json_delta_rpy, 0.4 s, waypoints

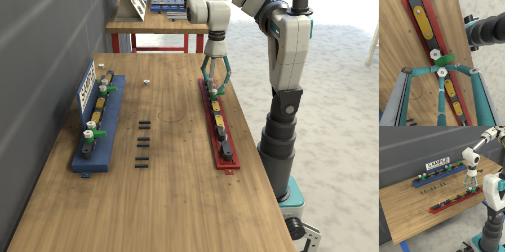R 297 27 64, -1 1 -100, -64 77 2, 18, tips 0 -14 199, 13 8 199, -15 8 199. Base. Camera 486 1226 666, -7 -84 -53, -100 7 3

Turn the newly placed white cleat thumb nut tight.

{"arm": {"position": {"x": -0.9, "y": 0.1, "z": 0.2}, "rotation": {"roll": 0.1, "pitch": 0.0, "yaw": 6.8}, "grip": 0.03, "thumb": {"thumb_x": 0.0, "thumb_y": -1.2, "thumb_z": 0.0}, "index": {"index_x": 1.0, "index_y": 0.0, "index_z": 0.0}, "middle": {"middle_x": -1.1, "middle_y": -0.1, "middle_z": 0.1}}}
